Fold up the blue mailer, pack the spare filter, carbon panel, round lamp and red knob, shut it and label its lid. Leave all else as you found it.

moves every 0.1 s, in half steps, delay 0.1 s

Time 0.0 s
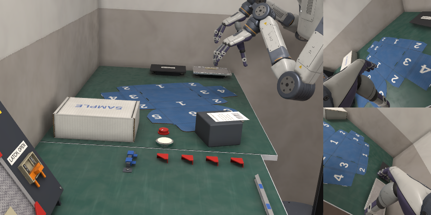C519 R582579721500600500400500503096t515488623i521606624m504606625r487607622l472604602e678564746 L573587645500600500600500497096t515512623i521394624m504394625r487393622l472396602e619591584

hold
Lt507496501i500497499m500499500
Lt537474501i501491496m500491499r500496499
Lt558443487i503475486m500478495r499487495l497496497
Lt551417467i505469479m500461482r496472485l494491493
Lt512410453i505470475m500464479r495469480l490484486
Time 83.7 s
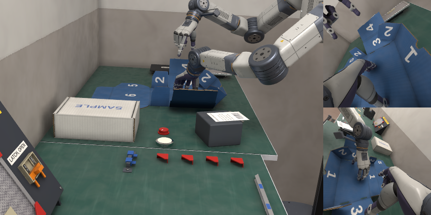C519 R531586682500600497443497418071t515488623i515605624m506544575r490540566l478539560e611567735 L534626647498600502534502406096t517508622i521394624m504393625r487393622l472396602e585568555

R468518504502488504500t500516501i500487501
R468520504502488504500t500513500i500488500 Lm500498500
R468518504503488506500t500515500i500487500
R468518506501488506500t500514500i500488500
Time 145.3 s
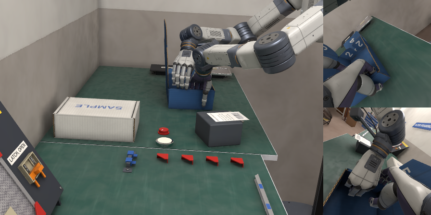C519 R530608629497599484479484404051t515513624i521580625m504579622r488581621l472583609e596571712 L547623623499599490495490401008t515468625i521446626m504444625r488444621l473448609e583554536

hold
Ri501501500
Rm499505505
Rm499505506 Lt501498499
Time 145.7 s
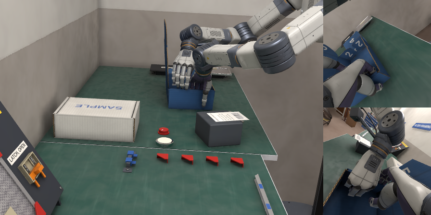C519 R530608629496599484479483404052t515513624i521581625m504578623r488581621l472583609e596571712 L547623623499599490495490401008t515468625i522446626m504444625r488444621l473448609e583555536

R501520506m498506506
R501502506m498507506
R501488508i499499500
R500476512m499506502 L496500499
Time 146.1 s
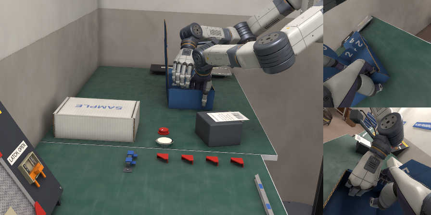C519 R530606630498599486479485403054t515513624i521581625m503583629r488581621l472583609e595570713 L547623623499599490495490401009t515468625i522446626m504444625r488444621l473448609e583555536

R502464532502502500500m500502499 L498498498
R505460558500506504500m501497497
R509466586500512502500m501496497
R506476600502516500500
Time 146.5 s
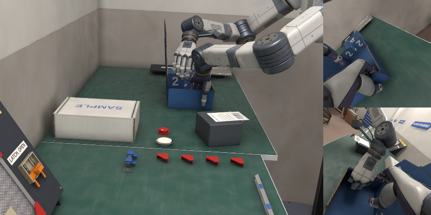C519 R531599641496599487475486404053t515513625i521580625m503582627r488581621l472583609e598567722 L547623623499599490495490401009t516468625i522446626m504444625r488444621l473448609e583554536

R505482608502520500500
R505488608500520500500
R507492608500518500500
R505494608500518500500e551474566
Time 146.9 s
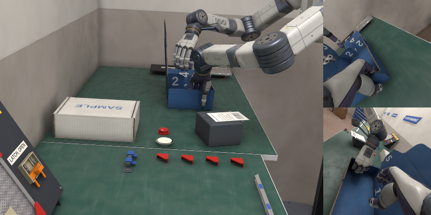C519 R532596663494599488462486409053t515513625i521580625m504581626r488581621l472583609e609564737 L546623623499599490495490401009t516468625i522446626m504444625r488444621l473448609e583554536

R503496576500514500500
R502500534
hold
hold
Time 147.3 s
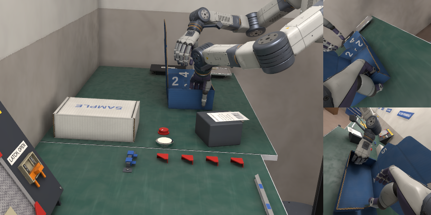C519 R533596673493599488456486411053t515513625i521580625m504581626r488581621l472583609e614561743 L546623623499599490495490401009t516468625i522446626m504444625r488444621l473448609e583554536

hold
hold
Re505526479
Re509548461
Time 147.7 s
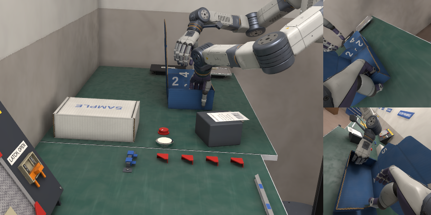C519 R533595673493599488456486411053t515513625i521580625m504581626r488581621l472583609e614563741 L546623623499599490495490401009t516468625i522446626m504444625r488444621l473448609e583554536

R500502500e512558450
Re509554446
Re507552441
Re506548437
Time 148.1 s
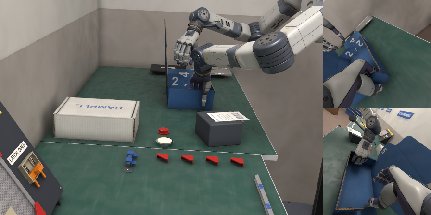C519 R533596673494599488456486411053t515513625i521580625m504581626r488581621l472583609e616574730 L546623623499599490495490401009t516468625i522446626m504444625r488444621l473448609e583554536

Re503546431
Re501534443
hold
hold
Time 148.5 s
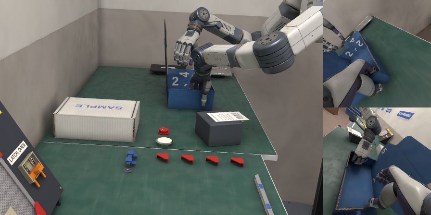C519 R533596673494599488456486411053t515513625i521580625m504581626r488581621l472583609e617581720 L546623623499599490495490401009t516468625i522446626m504444625r488444621l473448609e583554536

R501502506500502500500
R506510530500514498500 L500502502
R511518557502526498500 L500504500
R514518579502530500500 L502506500
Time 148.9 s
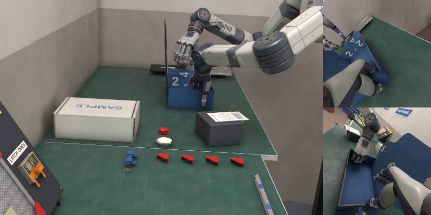C519 R534598679494599489448487416053t515513625i521580625m504581626r488581621l472583609e621582722 L546623623499599490495490401009t516468625i522446626m504444625r488444621l473448609e583555536

R513516589502530500500e554504526 L502508500
R512514593500530498500
R511514591500528498500
R512514593502528500500
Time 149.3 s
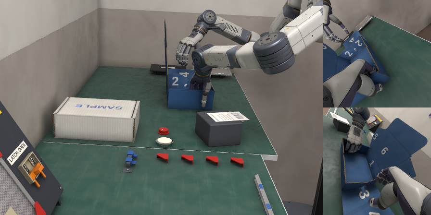C519 R537601698492599491431488428053t515513625i521580625m504581626r488581621l472583609e631582728 L547624623499599490495490401009t516469625i522446626m504444625r488444621l473448609e583555536

R512516593502528500500
R514520593502528498500
R513524587502528498500e535502510
R514530581502530498500
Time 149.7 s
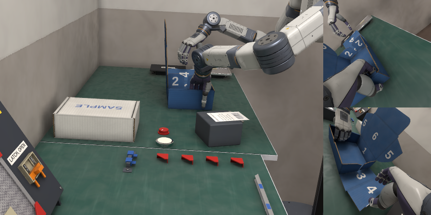C519 R539605717491599493418489444053t515513625i521580625m504581626r488581621l472583609e640581732 L547624623499599490495490401009t516469625i522446626m504444625r488444621l473448609e583555536

R513540571502532500500
R515550555502534500500
R514554534502532498500
R510538515502520498500
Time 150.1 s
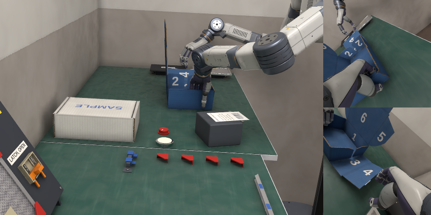C519 R543614729491599496407490464053t515513625i521580625m504581626r488581621l472583609e647584729 L547624623499599490495490401009t516469625i522446626m504444625r488444621l473448609e583555536

R502514504
R498502500
hold
hold
hold
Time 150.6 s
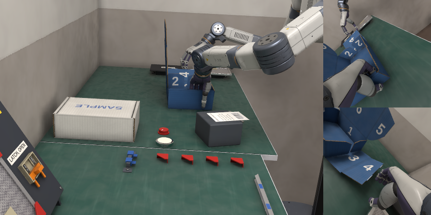C519 R543616730491600497406490467053t515513625i521580625m504581626r488581621l472583609e648584729 L547624623499599490495490401009t516469625i522446626m504444625r488444621l473448609e583555536

hold
R500498498
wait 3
R500496488499498504500
R503492477497496508500
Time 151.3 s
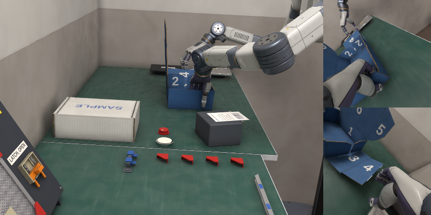C519 R543616729490599496406489466053t515513625i521580625m504581626r488581621l472583609e648585728 L547624623499599490495490401009t516469625i522446626m504444625r488444621l473448609e583555536

R503484475494492515500
R501476480493488521500
R501468478489482524500
R501464472487478524500i501501500
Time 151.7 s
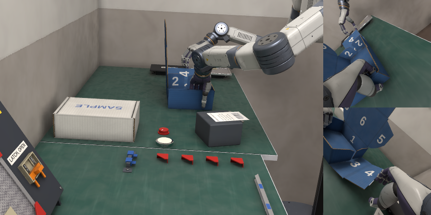C519 R543611724477597490412475460052t515513625i520579625m504581626r488581621l472583609e652585727 L547624623499599490495490401009t516469625i522446626m504444625r488444621l473448609e583555536

R498464466489474522500
R495468462490472519500
R495474458490468515500
R494480454489466511500
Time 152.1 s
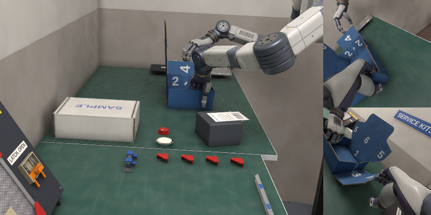C519 R542604715467592477426460446053t515513625i521580625m504581626r488581621l472583609e652585727 L547624623499599490495490401009t516469625i522447626m504444625r488444621l473448609e583555536

R496480450495466505500
R497480444498466502500
R501480441500464500500i501501501
R501482439500464500500e455496498
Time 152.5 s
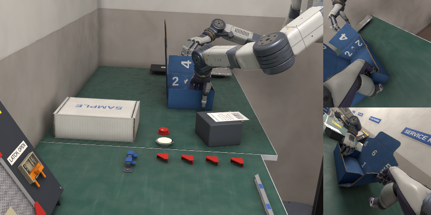C519 R541599704472590467442457431053t515513625i521580625m504581626r488581621l472583609e645584729 L547624623499599490495489401009t516469625i522447626m504444625r488444621l473448609e583555536

R495490426502464498500
R491500412502462498500
R490514419504462498500
R490524437504462498500i500500499
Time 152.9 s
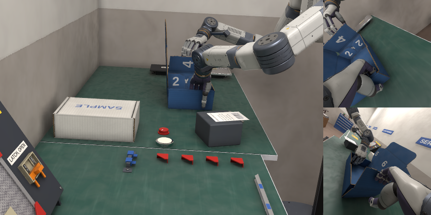C519 R540599688482591462462458417053t515513625i522581626m504581626r488581621l472583609e633584727 L547624623499599490495490401009t516469625i522447626m504444625r488444621l473448609e583555536

R489532457504462498500i499500499
R488534471504462498500
R488534481506464499500
R488530487506466499500i500501500
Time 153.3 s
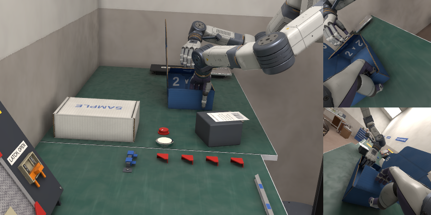C519 R538605681494592462486461409053t515513625i521581625m504581626r488581621l472583609e621581724 L547624623499599489495489401009t516469625i521447626m504444625r488444621l473448609e583555536

R491528489504470500500
R493528489502476500500i500500501m501500500
R495528491502486500500i500499500
R495524495504494500500
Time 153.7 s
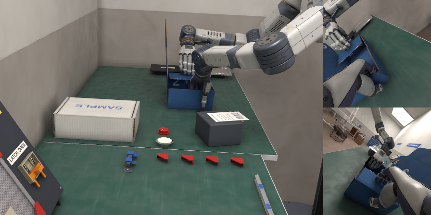C519 R537611679501593463502463407053t515513625i521581626m504580625r488581621l472583609e613578721 L547624623499599490495490401009t516469625i521447626m504444625r488444621l473448609e583555536

R498516498
hold
hold
Rm499500500
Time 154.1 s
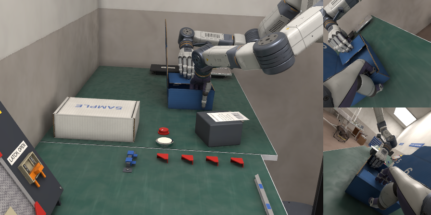C519 R537613679501593464502464407052t515513625i521580625m505581625r488581621l472583609e612578721 L547624623499599490495490401009t516469625i521447626m504444625r488444621l473448609e583555536

hold
R498508498508502501500t500512500i500488500r500488500l500488500
R497522494522502501500i500500501
R500530496532502500500t500512500i500501500r500488500l500489500
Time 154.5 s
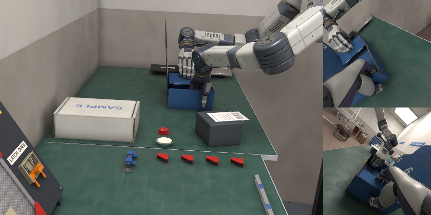C519 R537614678500595470502470405043t515520625i521576626m504581625r488573622l472574609e612578721 L547624623499599490495490401009t516469625i521447626m504444625r488444621l473448609e583555536

R500532504536502500500t500500499i500499500r500498500l500499500
R499530510540502501500t501505499i500494499m500498500r500501500l500503500
R500526512540500501500t501505499i500492500m500497500r500501500l500503500
R500518512536500500500i500495499r500499500
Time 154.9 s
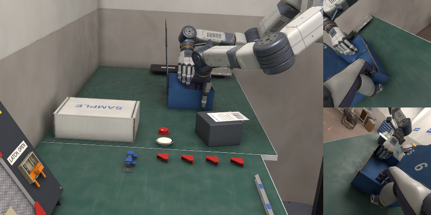C519 R536620681499600497501497400037t515525624i521574625m504579625r488573622l472573609e611577722 L547624623499599490495490401009t516469625i522447626m504444625r488444621l473448609e583555536

R499512510528500499500t500504499i500495499m500497499l500499500
R499506510518500500500t500504499i500494499m500496499l500498500
R500508512t500504499
hold
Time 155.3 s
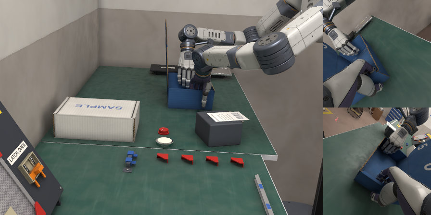C519 R537621682500599510501510401029t516530623i521573625m504575624r488573622l472572609e610576722 L547624623499599490495490401008t516467624i522444627m504444625r488444621l473448609e583555536

Lt499499500
R498502502500500500500 L498500502
hold
Lt500499500
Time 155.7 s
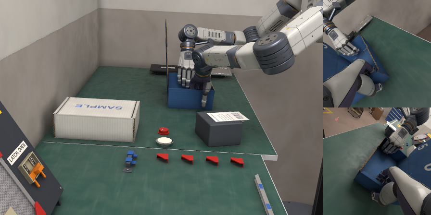C519 R536621682500599510502510401027t516531623i521572625m504575624r488572622l472572609e610576722 L547624624499599490495490401008t515467625i522444627m504444625r488444621l473448609e583555536

Rt500501500i500494500m500499501r500498500l501498500 L500502498
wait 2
R499506506r500498499
R500510512t500502500i500494499
R500512516502502500500t500503499m500499499
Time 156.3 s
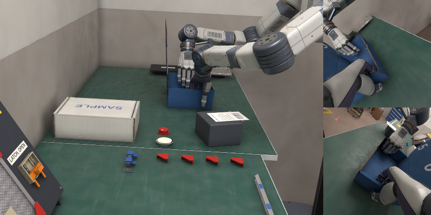C519 R536621682500600510502510401026t516532623i521571626m504574625r488570622l473570609e610576722 L547624624499599490495490401008t515467625i522444627m504444625r488444621l473448609e583555536

R500512518r500499500
R500512516r500499500
R500512514t500501500i499492499
hold
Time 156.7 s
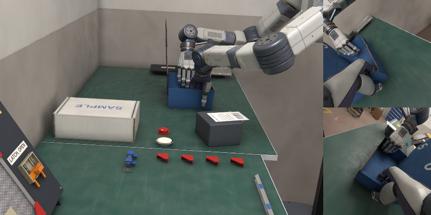C519 R536621683499600510501510400024t516534622i521572626m504574625r488572622l473570609e610576723 L547624624499599490495490401008t515466625i522443627m504443626r488444621l473448609e583555537

hold
Ri500492499
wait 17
R499508510
R501504508
R501500508
R501498506
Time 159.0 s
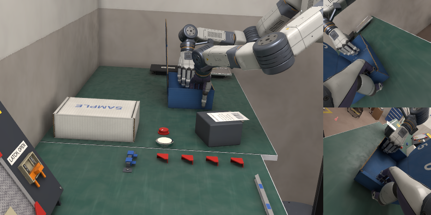C519 R537621683500599510501510401025t516534623i521573626m504574625r488572622l473570609e610576723 L547624624499599490495490401008t515466625i522443627m504443626r488444621l473448609e583555537

R499496504
R499496504
R498496502500500500500t500504499i499490498m500497500l500498500
Rt500505499i499489498
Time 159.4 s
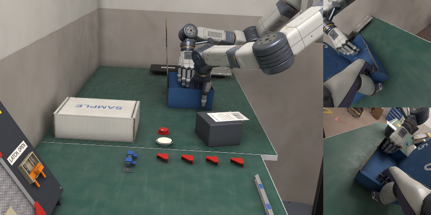C519 R537620683500599511501511401023t516534622i521572626m504573625r488571622l473569609e610576723 L547624624499599490495490401008t515466625i522443627m504443626r488444621l473448609e583555537

R499498504t500506498i499488498m500497500
Rt501508498m500497500r500498500l500499500
Rt501509497i500487497m500496499l500499500
Rt501510497i500486497
Rt501511497i500485497m501495499r500497499l500499500
Rt501512496i499485496
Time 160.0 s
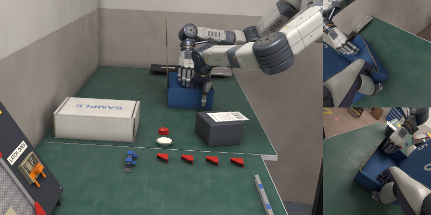C519 R537620683500599510501510401022t516535623i522571626m504572625r488571622l473567609e610576723 L547624624499599490495490401008t515466625i522443627m504443626r488444621l473447609e583555537

Rt501513495i499484496r500497499l500499500
Rt501515495i499483496m500494499l500499500
Rt501516494
Rt501517493i499482495m500494498
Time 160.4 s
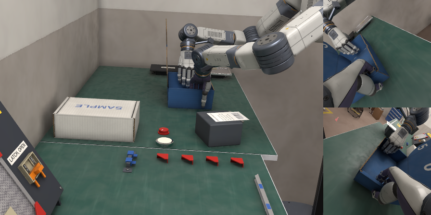C519 R537620683500599510501510401021t516536623i522571626m504571625r487570621l472566609e610576723 L547624624499599490495490401008t515466625i522443627m504443626r488444621l473447609e583555537

hold
R499500504496500500500t502519493i499481495m500493498
R499500506488500500500t502519492r500497500
R499500506482502500500t502520492i499480494m500493498l500499500
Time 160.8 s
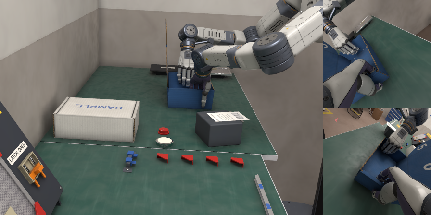C519 R537620683500600507501507400017t516538622i521569626m504570625r487569621l472566609e611576723 L547624624499599490495490401008t515466625i522444627m504443626r488444621l473448609e583555536

R499500506480502500500t502520491i499480494m500493498r500497500
R499500506480500500500t502520492i499480494m500493498r500496499l500498500
R499498506480500500500t502520492i499480494m500493498r501495499l500497499
R499498504484500500500t502519492i499480494m500493498
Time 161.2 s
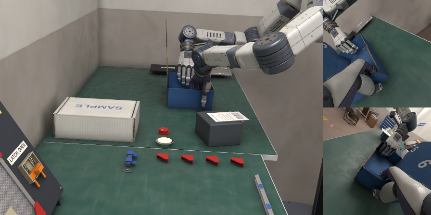C519 R537621684500600493501493400006t516544620i521564625m504565624r488566621l472565609e612577724 L547624623499599490495490401008t515467625i522445626m504444626r488444621l473448609e583555536

Rt502518492i499481493m500494498r500496499l501496499 Li499503499
Ri499481493m501494498l501498500 L500500500
Rt503518491
Rt503519491i499481493r500498500l500498500
hold
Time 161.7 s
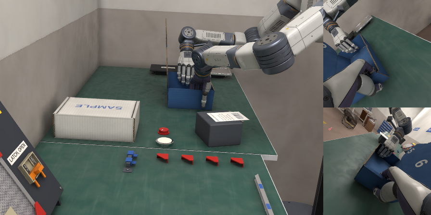C519 R537620684500599490501490401004t516544621i522562625m505564624r487564621l472564609e612577723 L547624623499599490495490401008t515468625i521445626m504444626r488444621l473448609e583555536

hold
R500502498510500501500r500497499
R500506496520500500500
R500506496524500501500
R500506496522500501500i498480492m500494498l500498500
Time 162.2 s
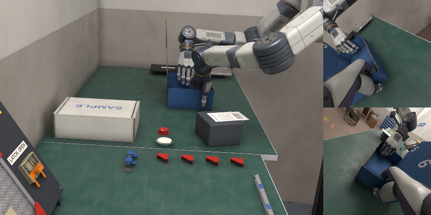C519 R536621684500600501501501400004t516544621i522562625m505563624r487563621l473563609e611576723 L547624623499599490495490401009t515468625i521445626m504444626r488444621l473448609e583555536

R500510498518502500500
R500512500514500500500
R500514500508500499500t502521490i500481493l500498500
hold
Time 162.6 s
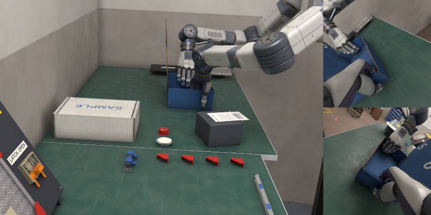C519 R537621684499599510501510401004t516543621i521562625m505563623r487563621l473562609e610576723 L547624623499599490495490401009t515468625i521445626m504444626r488444621l473448609e583555536

hold
hold
R500512502t501511495i499491497m500498499r500499500
R500510502t499500500i499500500m499500500r500501500l500501500
R500506502t500498500i500502500m500502500r500502500l500503500
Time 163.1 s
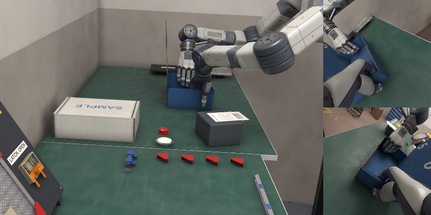C519 R536621684500599510501510401006t516542622i522562625m504563623r487563621l473561609e610576723 L547624623499599490495490401009t515468625i521445626m504444626r488444621l473448609e583555536

R502500504500500500500t500496500i500504500m500504500r500505500
R507484509492502499500t500486501i500510500m501510501r500511500l499512500
R512462515484502500500t499474502i500518499m500518501r500517501l501515500
R510442513476502499500i499519499m500517501r500512501l500513500
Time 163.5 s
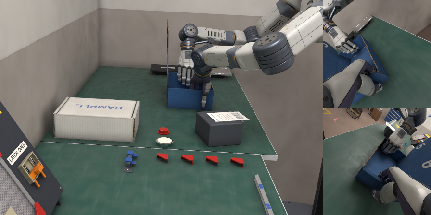C519 R538618685500600505500505400029t516529623i522573625m505573624r487573621l472572610e612576725 L547624623499599490495490401009t515468625i521445626m504444626r488444621l473448609e583555536

R505432511472500499500t499485501i499509500m499509501r500507501l500510500
R500440514474500499500i499501500m500500501r500502500l499506500
R500456518480500500500
R499480522490500499500t500499500i500498500m500498500
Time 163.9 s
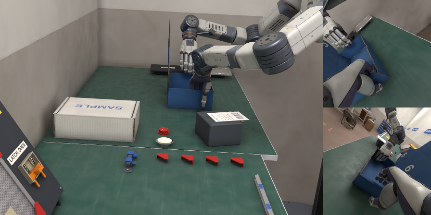C519 R538606687500599487500487401052t515514624i521581625m504581626r487581622l472582610e613574728 L547624623499599490495490401009t515468625i521445626m504444626r488444621l473448609e583555536

R499498524
R500514516
R501520506
R500524500
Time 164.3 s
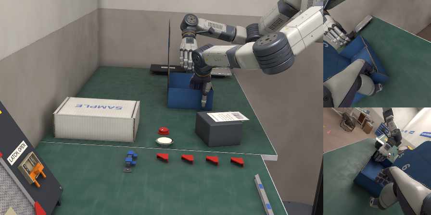C519 R538607691500599486500486401052t515514624i521581625m504580625r487581622l472582610e614574729 L547624623499599490495490401009t515468625i521445626m504444626r488444621l473448609e583555536

R500526500
R500532500
R500538502m499501502
R500538502
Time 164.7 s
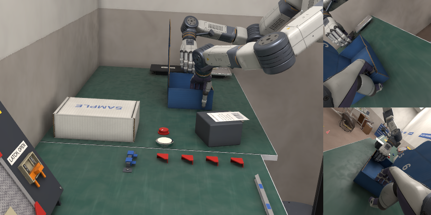C519 R538608690498599484500484401052t515514624i521581625m505580623r487581622l472582610e614574729 L547624623499599490495490401009t515468625i521445626m504444626r488444621l473448609e583555536

Rm499501504
hold
Ri500499501
Rm499501505
R500526504 Lt500499500i500501500
R500514504m499501505 Lt500499500i500499500
